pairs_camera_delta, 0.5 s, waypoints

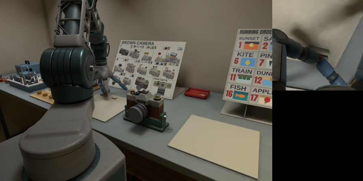R -167 21 919, 3 94 35, -43 -30 85, 1, tips 0 -10 127, 121 0 141, 0 10 128, -121 0 141. Base. Camera 350, -3 -94 -35

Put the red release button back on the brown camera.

position x=+0 y=-16 z=-8 grip=-1 thumb thumb_x=+0 thumb_y=+3 thumb_z=-1 index index_x=-12 index_y=+0 index_z=+9 middle middle_x=+0 middle_y=-4 middle_z=-3 ring ring_x=+13 ring_y=+0 ring_z=+10 | base forward=+0 left=+0 turn_left=+0.0
